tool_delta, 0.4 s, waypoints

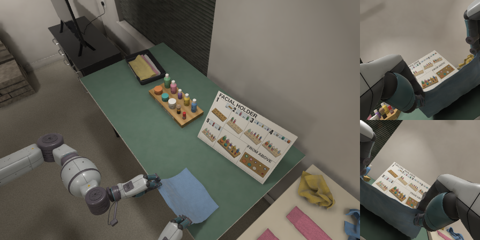R 8 939 195, 49 70 52, 47 -71 52, 0, tips 22 49 154, 30 67 155, 6 61 154. L -109 940 352, 63 70 33, -62 71 -32, 0, tips 19 -48 154, 26 -63 155, 6 -61 155. Base. Camera 1054, -1 80 60, 100 1 0

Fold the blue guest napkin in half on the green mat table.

R498551445522500500501t502527489i499481492m501492495 L501449444477500500500t505474490i503519493m501508496 B500500500
